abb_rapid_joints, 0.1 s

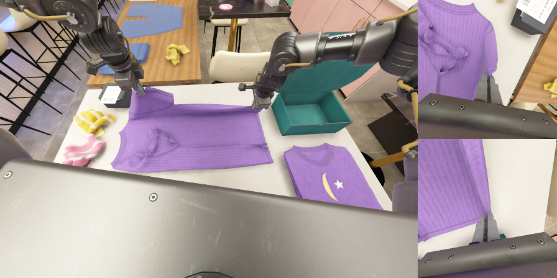R joints 102 16 -119 96 -61 -5 -113, 584 -142 76, 24 0 -97, 95 21 24, 5. L joints 123 45 -121 121 -72 6 -95, 490 325 195, 17 3 -99, 96 22 17, 4. Torso joints 686. Base. Head 8 62. Camera 114 9 582, 46 6 -88, 14 -99 0
T_ROB_R: MoveAbsJ [101.8,16.2,-118.9,96.1,-60.7,-5.2,-113.2], vmax, fine, tool0;
T_ROB_R: g_MoveTo 4.9;
T_ROB_L: MoveAbsJ [122.8,45.0,-120.8,120.9,-71.6,6.2,-94.5], vmax, fine, tool0;
T_ROB_L: g_MoveTo 3.7;
Set_torso [685.7];
Set_base [0.0,0.0,0.0];
Set_head [7.9,62.0];

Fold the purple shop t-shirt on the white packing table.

T_ROB_R: MoveAbsJ [100.9,16.3,-118.5,95.7,-60.8,-5.9,-113.6], vmax, fine, tool0;
T_ROB_R: g_MoveTo 6.4;
T_ROB_L: MoveAbsJ [121.9,45.0,-121.0,120.9,-71.2,5.2,-94.5], vmax, fine, tool0;
T_ROB_L: g_MoveTo 6.2;
Set_torso [691.0];
Set_base [0.1,0.0,0.0];
